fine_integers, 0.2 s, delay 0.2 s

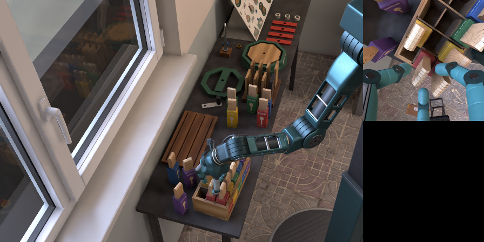R 162 466 171, 5 6 -100, -74 -67 -8, 44, tips 0 -31 153, 26 15 152, -26 15 152. Base. Camera -703 859 1527, 64 -23 -73, -42 -90 -9
16219,46634,17112,-28002,12379,-377,4420,0,-3082,15279,2585,1493,15247,-2644,1526,15227,0,0,0

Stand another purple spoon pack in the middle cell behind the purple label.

17750,49781,21954,-27532,13458,-484,4483,0,-3091,15291,2630,1549,15209,-2644,1520,15189,0,-1,2
